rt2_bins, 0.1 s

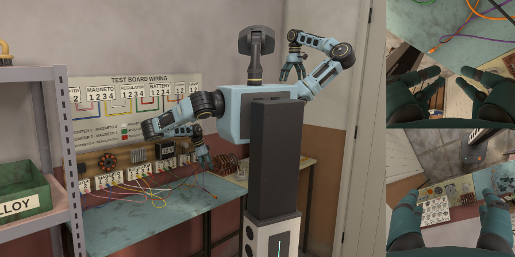R 266 -394 624, 0 0 -100, 0 100 0, 112, tips 19 -66 131, 19 66 131, -19 66 131, -19 -66 131. L 364 66 148, -17 -31 -93, 88 -47 0, 29, tips 19 23 109, 19 -23 109, -19 -18 131, -19 18 131. Base. Camera -946 686 692, 90 -37 -22, -38 -93 -1

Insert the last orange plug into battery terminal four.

0 128 128 128 128 128 128 0 128 128 128 128 128 128 128 128 128 128 128 128 122 128 125 128 129 106 187 128 128 128 128 128 128 128 128 128 128 128 128 128 128 128
